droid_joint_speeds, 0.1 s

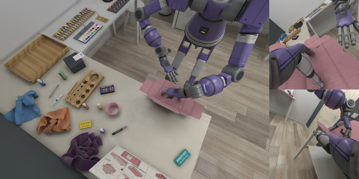R joints 27 58 -69 116 -16 -15 46, 261 -89 717, 15 21 -97, 56 79 26, 30, tips 55 104 74, 27 143 97, 5 154 102, -17 145 97. L joints 53 17 -38 85 59 -77 -51, 466 7 798, 0 1 -100, -8 100 1, 96, tips 15 12 123, 23 -106 124, 6 -106 125, -10 -40 67. Torso joints 455. Base. Camera 958 24 1700, -41 -26 -88, -51 86 -2

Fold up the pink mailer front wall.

[0.47, -0.04, -0.26, -0.14, 0.36, 0.03, -0.09, 0.69, 0.000, 0.000, 0.000, 0.000, 0.000, 0.000, 0.000, 0.000, 0.000, 0.000, 0.000, 0.000, -0.03, -0.03, -0.01, -0.12, -0.01, 0.09, -0.10, 0.00, 0.000, 0.000, 0.000, 0.000, 0.000, 0.000, 0.000, 0.000, 0.000, 0.000, 0.000, 0.000, -0.001, 0.000, 0.000, 0.00]
